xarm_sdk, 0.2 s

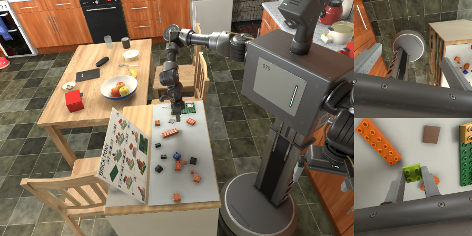R 332 -450 87, 0 0 -100, -55 -83 0, 31. L 351 339 462, 0 0 -100, 64 -77 0, 110. Base. Camera 831 449 1078, -34 -63 -69, -84 54 -8
right.set_servo_cartesian([332.5, -450.0, 86.9, -179.8, 0.1, -33.7])
right.set_gripper_position(238)
left.set_servo_cartesian([350.7, 339.1, 462.2, 180.0, 0.2, 39.6])
left.set_gripper_position(850)
base.move(0.0, 0.0, 0.0)

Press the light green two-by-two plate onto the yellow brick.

right.set_servo_cartesian([315.0, -504.0, 88.1, -180.1, -0.3, -31.7])
right.set_gripper_position(12)
left.set_servo_cartesian([350.7, 339.2, 461.8, 180.0, 0.2, 39.6])
